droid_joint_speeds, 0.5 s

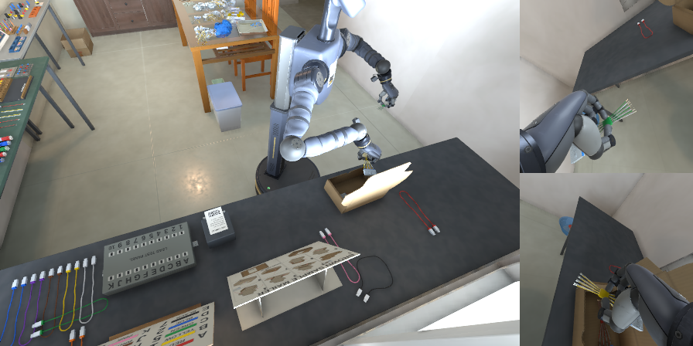R joints 32 74 -51 133 44 -55 41, 429 -242 152, 3 1 -100, 93 37 4, 5, tips 17 33 106, 18 59 108, 6 46 63, -10 43 56, -22 42 51. L joints 20 68 -35 133 45 -61 35, 432 238 152, 3 -1 -100, -93 37 -3, 5, tips 18 -32 107, 18 -59 108, 6 -45 63, -10 -43 56, -22 -42 51. Torso joints 729. Base. Camera 296 -1135 1012, -26 54 -80, 89 46 2

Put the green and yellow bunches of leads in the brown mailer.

[0.00, 0.00, 0.00, 0.00, 0.00, 0.00, 0.00, 1.00, 0.000, 0.000, 0.000, 0.000, 0.000, 0.000, 0.000, 0.000, 0.000, 0.000, 0.000, 0.000, 0.000, 0.000, 0.000, 0.00, 0.00, 0.00, 0.00, 0.00, 0.00, 0.00, 1.00, 0.000, 0.000, 0.000, 0.000, 0.000, 0.000, 0.000, 0.000, 0.000, 0.000, 0.000, 0.000, 0.000, 0.000, 0.000, 0.000, 0.022, -0.003, -0.606]
